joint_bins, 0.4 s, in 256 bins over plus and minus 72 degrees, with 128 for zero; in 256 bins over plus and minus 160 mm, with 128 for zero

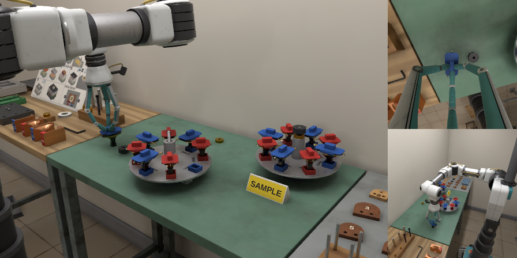R joints 93 4 -98 91 -93 84 39, 422 144 68, 4 -3 -100, -67 -75 0, 8, tips 0 -13 199, 9 4 200, -7 4 198. Torso joints 326. Base. Camera -133 -880 496, 63 69 -36, 73 -68 -3

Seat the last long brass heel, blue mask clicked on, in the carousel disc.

127 128 127 127 127 127 128 0 129 129 127 128 128 128 128 128 128 128 128 128 128
